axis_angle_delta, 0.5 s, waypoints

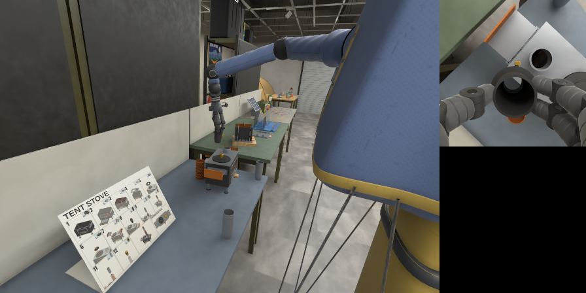R 781 -601 351, -10 -10 -99, -73 68 0, 40, tips 0 -31 176, 15 31 178, -15 32 178. Base. Camera 181 664 721, 39 -85 -34, -90 -43 5

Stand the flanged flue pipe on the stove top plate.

position: -7.2 0.5 0.4; rotation: 0.02 0.02 -1.00 31.1; gripper: 2.6; thumb: 0.0 2.7 -1.0; index: 0.0 -2.2 -0.6; middle: 0.0 -2.2 -0.6
base: 0.0 0.0 0.0
